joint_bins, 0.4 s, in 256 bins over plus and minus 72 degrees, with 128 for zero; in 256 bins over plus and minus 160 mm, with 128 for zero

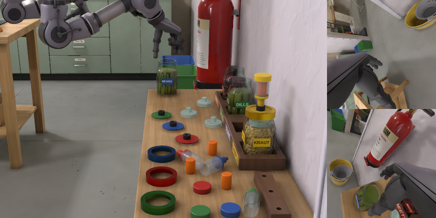R joints -11 2 125 8 -77 -10, 406 -258 156, 1 -1 -100, 98 19 0, 88, tips 15 -4 125, 25 98 125, 5 99 126, -11 40 66, -27 38 59. L joints -16 15 124 -20 -101 -1, 274 436 180, -48 48 -73, -87 -29 39, 96, tips 15 12 123, 26 -105 124, 5 -106 125, -16 -106 122, -40 -102 103. Torso joints 738. Base. Camera -376 -1706 507, 44 84 -33, 88 -47 0

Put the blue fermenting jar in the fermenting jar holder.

126 127 121 128 137 126 162 128 138 128 127 117 128 128 117 128 128 128 128 128 128 128 128 128 128 128 128 128 255 128 128 128 128 128 128 128 128 128 128 128 128 128 128 128 128 128 128 128
